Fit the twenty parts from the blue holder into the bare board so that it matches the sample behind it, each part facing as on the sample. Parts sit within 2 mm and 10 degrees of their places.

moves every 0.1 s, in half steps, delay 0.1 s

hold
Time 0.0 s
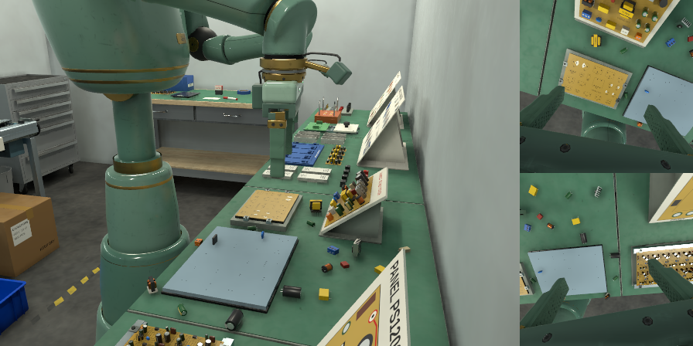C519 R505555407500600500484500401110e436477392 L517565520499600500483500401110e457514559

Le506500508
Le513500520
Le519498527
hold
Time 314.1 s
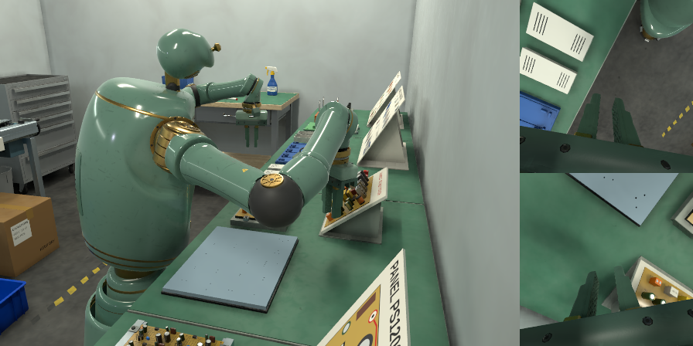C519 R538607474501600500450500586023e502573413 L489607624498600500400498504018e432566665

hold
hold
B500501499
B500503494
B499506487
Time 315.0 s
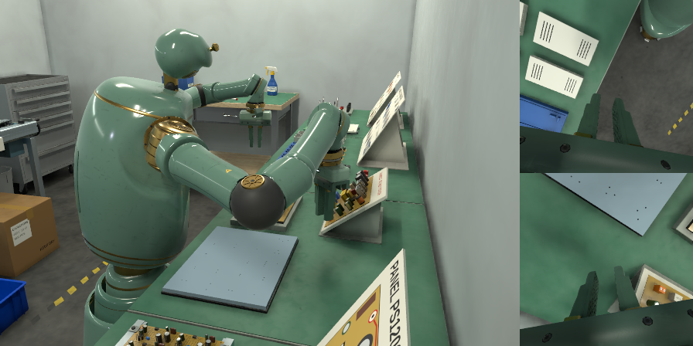C519 R531607469501600500457500590023e490573411 L495607623498600500401498512018e441566668

B496525454
B495528449
B494530443
B494533438
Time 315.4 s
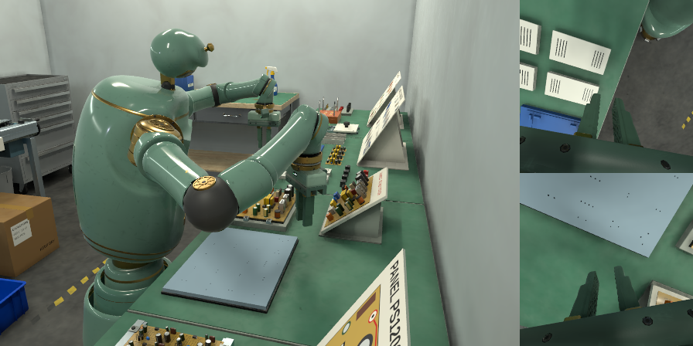C519 R517607461501600500470500596023e468573410 L503607619498600500403498526018e456566671

B495536433
B494539428
B494541425
L498498501 B494543421
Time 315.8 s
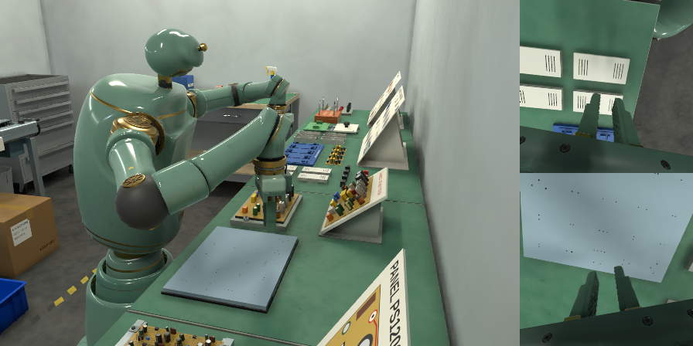C519 R496607454501600500491500600023e437573415 L514607611499600501411498545018e480566672

B494544418
B493546415
B493546414
B493547413
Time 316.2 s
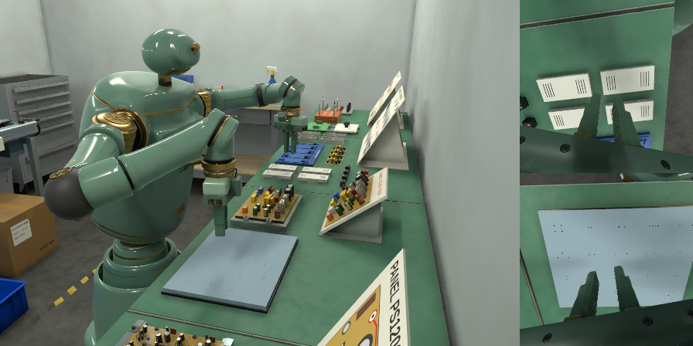C519 R469607452501600500515500599023e403573427 L525607600499600501424498566018e506566667

B493548412
B493547412
B494547413
B494547413
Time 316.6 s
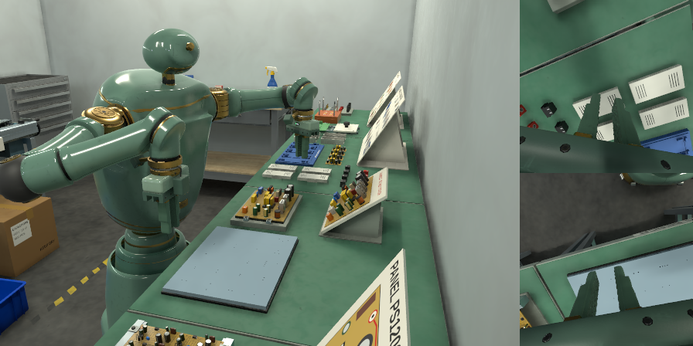C519 R442607456501600499540500592023e372573449 L534607585499600501444498583018e532566655

B493547414
B493545416
B494544418
B494543421
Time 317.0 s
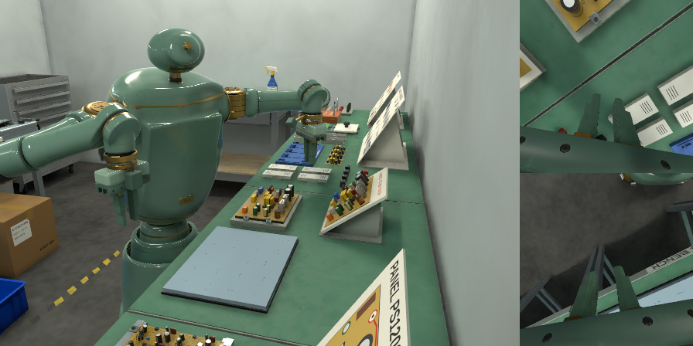C519 R417607467501600499561500579023e347573477 L538607570500600501465498594018e553566638

B494541425
B494538430
B494535434
B494533438
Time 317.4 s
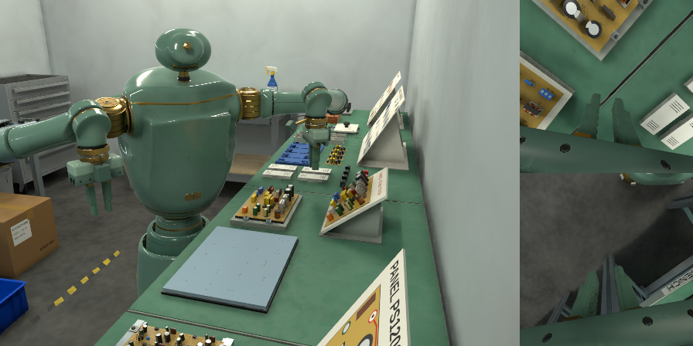C519 R399607481501600499576500565023e333573505 L538607556500600502486498599018e568566620

B495530444
B495528449
B496524456
B496521461
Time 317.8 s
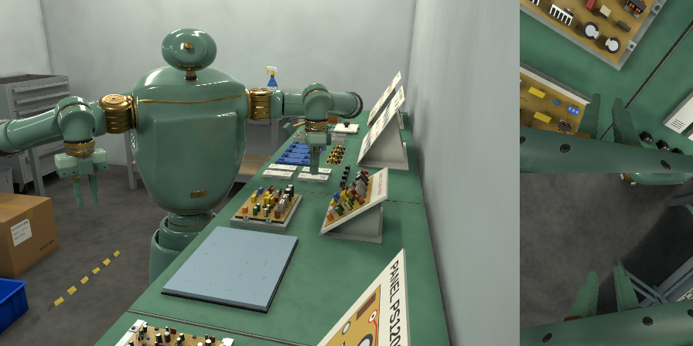C519 R388607493501600499585500553023e326573527 L537607546500600502501498600018e576566605

B497517468
B497513475
B498510482
B499507488
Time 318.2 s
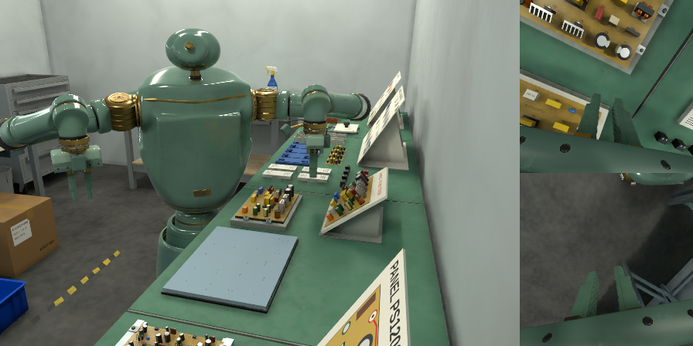C519 R383607500500600499589500546023e324573539 L535607541500600502509498600018e579566596

hold
hold
hold
hold
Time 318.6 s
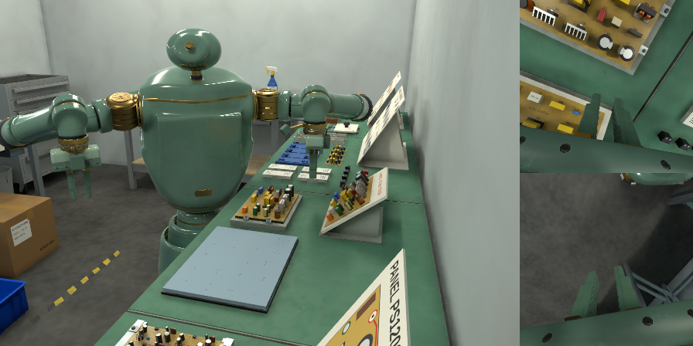C519 R382607500500600499589500545023e324573540 L535607541500600502509498600018e579566595

hold
hold
L500498496498498500500
L502500490494496500500
L504500482490492502500
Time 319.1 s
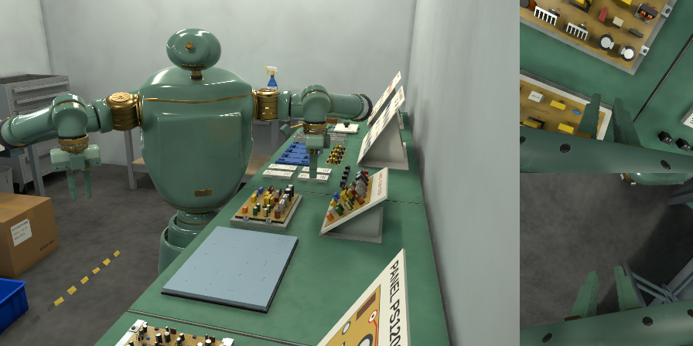C519 R382607500500600499589500545023e324573540 L536607540500600500508500600018e579566596

L506498476486488504500
L508496466482486504500
L510496458476484504500
L514492448472480504500
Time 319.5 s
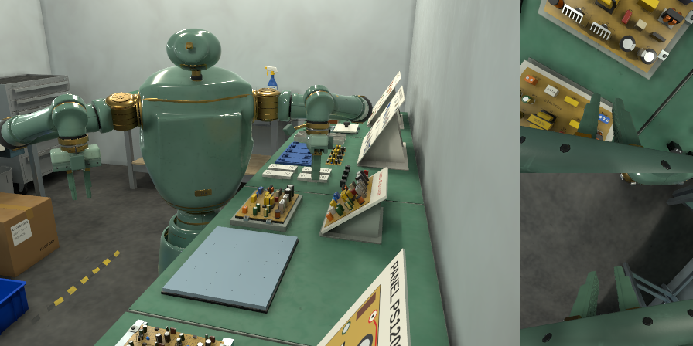C519 R382607500500600499589500545023e324573540 L537607532498599487498513599018e579568597

L522488440466478504500
L528482432462478504500e504504516
L534474426456480502500
L540462422450480500500
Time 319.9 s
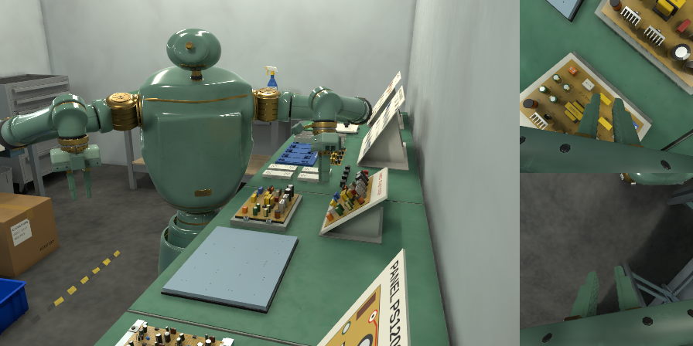C519 R382607500500600499589500545023e324573540 L543604518499593462482537591018e580569599

L550452420446480500500
L558438418442482498500
L562424422438486494500
L566412430436488488500
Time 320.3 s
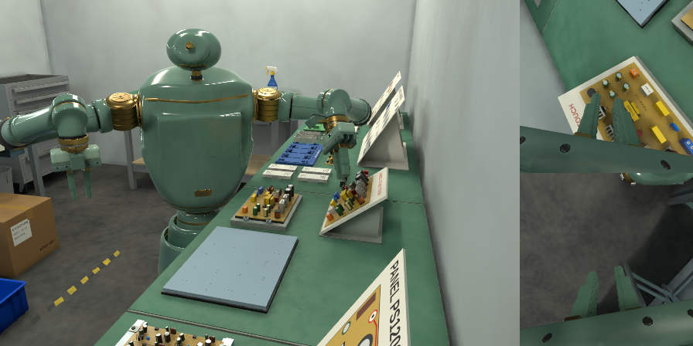C519 R382607500500600499589500545023e324573540 L554592501508571430473569567018e581572603

L568400440434492482500
L564388452432498476500
L558378466434502470500
L548376482436506464500e502512528
